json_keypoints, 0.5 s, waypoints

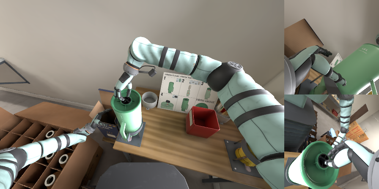R 404 78 382, 1 0 -100, -62 78 0, 13, tips 12 26 105, 18 52 105, 3 52 105. L 413 207 183, -4 -95 31, -100 3 -5, 81, tips 13 11 103, 17 -85 105, 3 -90 105. Base. Head 0 45. Camera 107 2 735, 66 0 -75, 0 -100 0
{"right": {"points": [403.5, 78.1, 501.5, 414.6, 65.4, 381.6, 394.0, 91.2, 381.5], "thumb": [12.4, 26.4, 104.7], "index": [17.7, 52.3, 105.0], "middle": [3.0, 51.8, 104.7]}, "left": {"points": [418.4, 320.8, 145.9, 363.0, 208.3, 180.7, 463.4, 205.2, 185.4], "thumb": [12.7, 10.7, 103.2], "index": [17.5, -85.3, 105.4], "middle": [3.0, -90.2, 104.8]}, "base": [0.0, 0.0, 0.000], "head": [0.001, 0.786]}

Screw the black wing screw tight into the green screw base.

{"right": {"points": [403.1, 79.4, 502.6, 416.5, 70.6, 382.6, 388.8, 87.6, 382.6], "thumb": [12.6, 27.0, 104.2], "index": [17.7, 51.5, 105.0], "middle": [3.3, 51.3, 104.6]}, "left": {"points": [418.2, 320.8, 145.9, 362.7, 208.4, 180.8, 463.2, 205.3, 185.5], "thumb": [12.6, 10.0, 103.0], "index": [17.7, -88.8, 104.0], "middle": [3.0, -90.6, 104.6]}, "base": [0.2, 0.2, 0.000]}
